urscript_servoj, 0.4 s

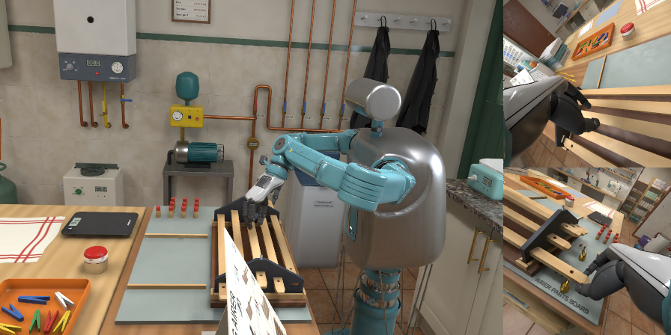R joints 85 38 -78 132 48 -76 87, 443 -30 929, -7 33 -94, 98 20 0, 8, tips 16 31 124, 15 62 125, 7 45 63. L joints 130 63 -106 124 71 -104 108, 476 343 1015, 0 -1 -100, -60 -80 1, 14, tips 15 -26 124, 16 -67 125, 6 -43 74. Torso joints 230. Base. Camera 448 1392 1516, 4 -95 -31, -100 -6 6
servoj([1.4814, 0.6709, -1.3530, 2.3000, 0.8360, -1.3282, 1.5251]) # right
rq_move(235) # right
set_thumb([0.016, 0.031, 0.124]) # right
set_index([0.015, 0.062, 0.125]) # right
set_middle([0.007, 0.045, 0.063]) # right
servoj([2.2713, 1.0915, -1.8568, 2.1632, 1.2476, -1.8111, 1.8908]) # left
rq_move(218) # left
set_thumb([0.015, -0.026, 0.124]) # left
set_index([0.016, -0.067, 0.125]) # left
set_middle([0.006, -0.043, 0.074]) # left
set_torso([0.230])
set_base([0.000, 0.000, 0.0000])

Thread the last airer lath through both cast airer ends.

servoj([1.4792, 0.6523, -1.3554, 2.2950, 0.8280, -1.3346, 1.5333]) # right
rq_move(255) # right
set_thumb([0.016, 0.046, 0.119]) # right
set_index([0.017, 0.047, 0.120]) # right
servoj([2.2704, 1.0981, -1.8567, 2.1590, 1.2430, -1.8106, 1.8814]) # left
rq_move(219) # left
set_thumb([0.015, -0.027, 0.124]) # left
set_index([0.015, -0.068, 0.125]) # left
set_middle([0.007, -0.043, 0.075]) # left
